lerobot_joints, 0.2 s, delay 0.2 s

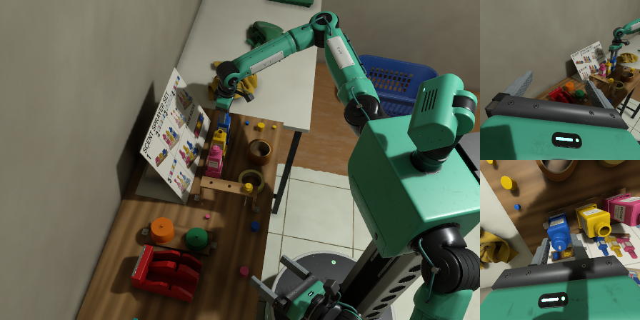R joints 54 96 -72 106 -91 72 -138, 405 -605 151, 0 1 -100, 52 85 0, 44. L joints 26 35 -1 136 -101 63 -29, 497 152 444, 52 -85 -13, -82 -44 -38, 110. Torso joints 719. Camera 766 530 1426, -23 -57 -79, -96 25 9
{"right_j1.pos": 54.2, "right_j2.pos": 96.1, "right_j3.pos": -72.4, "right_j4.pos": 105.9, "right_j5.pos": -91.3, "right_j6.pos": 71.5, "right_j7.pos": -138.1, "right_grip.pos": 40, "left_j1.pos": 25.5, "left_j2.pos": 34.9, "left_j3.pos": -1.3, "left_j4.pos": 136.1, "left_j5.pos": -100.8, "left_j6.pos": 63.5, "left_j7.pos": -28.7, "left_grip.pos": 100, "t1.pos": 719.5}

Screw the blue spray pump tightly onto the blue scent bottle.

{"right_j1.pos": 53.6, "right_j2.pos": 96.1, "right_j3.pos": -71.9, "right_j4.pos": 105.9, "right_j5.pos": -91.1, "right_j6.pos": 71.4, "right_j7.pos": -121.1, "right_grip.pos": 4, "left_j1.pos": 25.5, "left_j2.pos": 34.9, "left_j3.pos": -1.3, "left_j4.pos": 136.1, "left_j5.pos": -100.8, "left_j6.pos": 63.5, "left_j7.pos": -28.7, "left_grip.pos": 100, "t1.pos": 719.5}
